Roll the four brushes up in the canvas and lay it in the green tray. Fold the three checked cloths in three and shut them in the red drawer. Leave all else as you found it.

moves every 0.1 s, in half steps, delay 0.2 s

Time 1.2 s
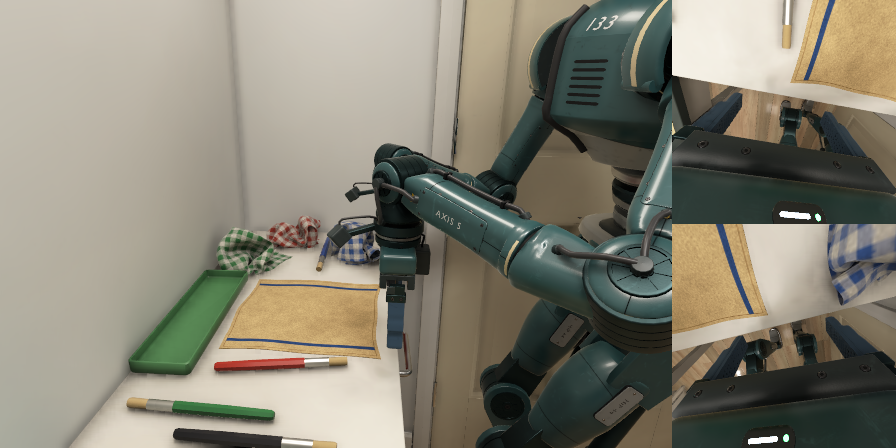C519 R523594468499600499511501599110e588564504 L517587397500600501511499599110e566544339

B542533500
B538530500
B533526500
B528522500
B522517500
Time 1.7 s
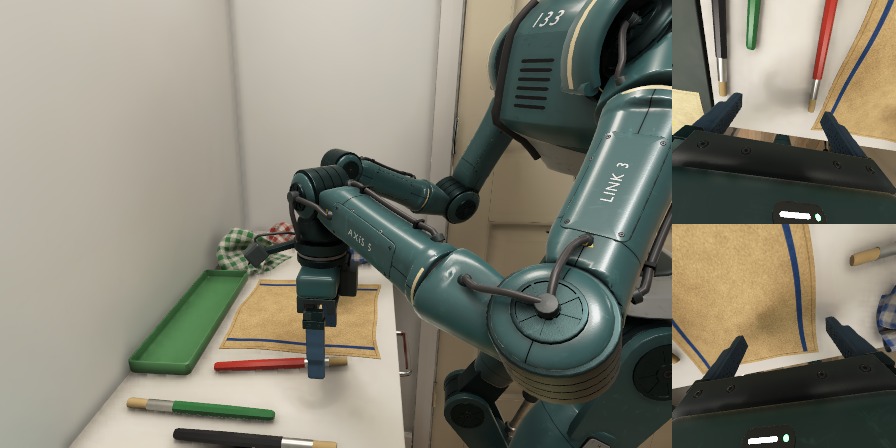C519 R498594453500600500511500599110e562564488 L492587381500600501511499599110e540544323

B515511500
B507505500
hold
hold
hold
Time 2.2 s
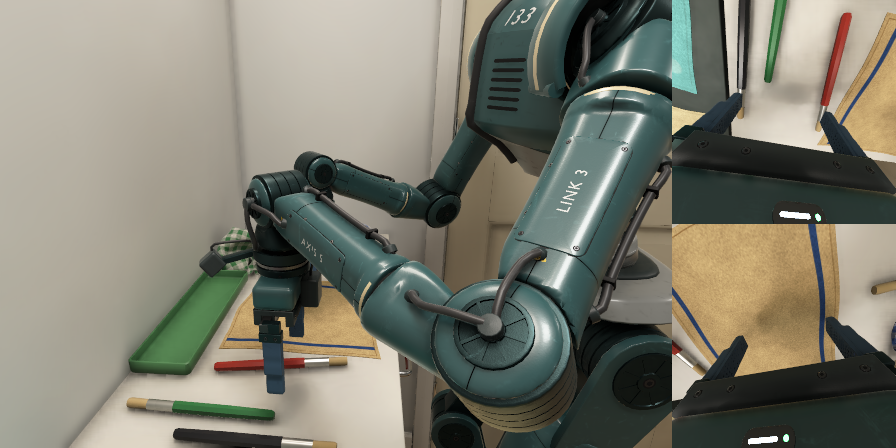C519 R489594447500600500511500599110e550564481 L482587376500600501511499599110e528544316

hold
R500500500500500500460 L500500500500500500460
R499498506500494500460 L500500502500500500460
R499498512500488500460 L500502504500498500460
R500498520500482500500 L497502506500498500460
R500496526500476500500 L497502508500498500460
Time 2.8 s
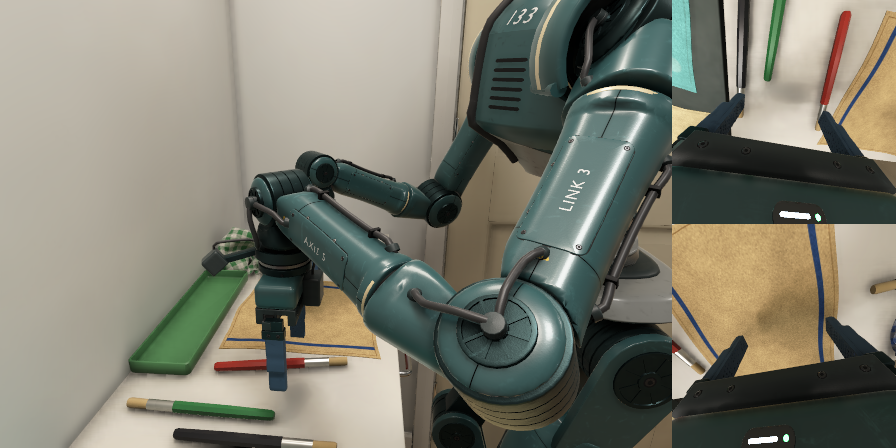C519 R489594448499600500509501600110e551564482 L483587376500600501511499599099e528544316

R499494530500472500500 L497502508500498500460
R499496532500472500460 L497504508500498500463
R499496534500470500460 L497504510500498500500
R499494534500470500460 L497502510500496500500
R499494534500470500460e494482546 L497502510
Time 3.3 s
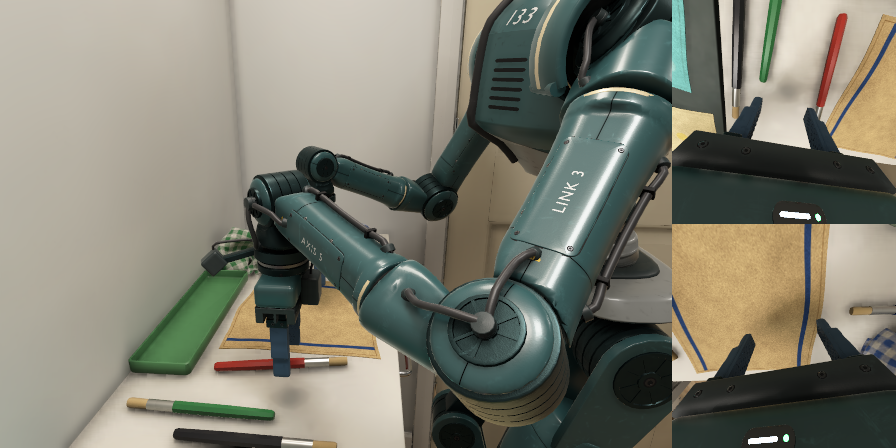C519 R489593455499600499486500599082e550563489 L482588378500600501509499600054e528545318

R499496534500470500468e491476555 L497504510500498500500
R499496534500470500500e490472557 L497504510500498500500
R499494534500470500500e491468555 L499502510500498500500
R499494534500470500500e493466554 L499502510500496500500
R499496532500470500500e493466550 L497504510
